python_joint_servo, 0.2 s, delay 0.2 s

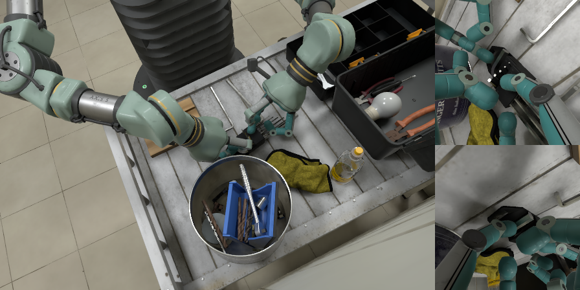R joints 69 26 -76 76 -116 80 88, 585 -60 19, 6 45 -89, -42 82 38, 11, tips 0 3 145, 16 9 109, -16 10 108. L joints 45 16 -35 80 -134 94 165, 568 5 36, 7 -74 -67, -92 20 -33, 10, tips 0 -1 146, 16 -10 108, -16 -10 108. Torso joints 207. Base. Camera 858 -148 643, -43 9 -90, 44 89 -12
right.servo_j([1.198, 0.459, -1.325, 1.332, -2.031, 1.391, 1.529])
right.gripper.move(0.011)
right.move_thumb(0.000, 0.003, 0.145)
right.move_index(0.016, 0.009, 0.109)
right.move_middle(-0.016, 0.010, 0.108)
left.servo_j([0.780, 0.287, -0.608, 1.391, -2.340, 1.641, 2.886])
left.gripper.move(0.010)
left.move_thumb(0.000, -0.001, 0.146)
left.move_index(0.016, -0.010, 0.108)
left.move_middle(-0.016, -0.010, 0.108)
torso.move(0.207)
base.move(0.000, 0.000, 0.000)

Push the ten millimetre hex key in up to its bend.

right.servo_j([1.175, 0.501, -1.326, 1.422, -2.053, 1.380, 1.583])
right.gripper.move(0.010)
right.move_thumb(0.000, 0.000, 0.147)
right.move_index(0.017, 0.009, 0.109)
left.servo_j([0.774, 0.285, -0.618, 1.374, -2.348, 1.640, 2.883])
left.gripper.move(0.022)
left.move_thumb(0.000, 0.018, 0.154)
